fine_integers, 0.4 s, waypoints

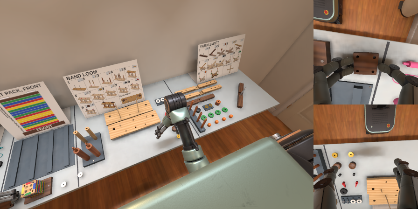R 393 -216 135, 0 0 -100, 0 100 0, 126, tips 0 -75 146, 12 74 147, -12 74 147. L 402 613 4, 0 0 -100, -9 100 0, 52, tips 0 35 132, 12 -34 133, -12 -34 133. Base. Camera 122 -26 787, 56 -23 -80, -38 -92 0
39341,-21585,13508,0,-31398,13,12610,0,-7489,14558,1152,7364,14674,-1151,7364,14674,40203,61255,433,1416,-31355,-16,5157,0,3502,13204,1152,-3377,13341,-1152,-3352,13314,0,0,0

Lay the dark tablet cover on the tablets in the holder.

39326,-21591,13500,0,-31399,-6,12610,0,-7487,14560,1151,7360,14675,-1152,7360,14675,40158,61296,198,1410,-31367,-63,4398,0,3052,12904,1152,-2927,13041,-1151,-2953,13014,-1,18,-2
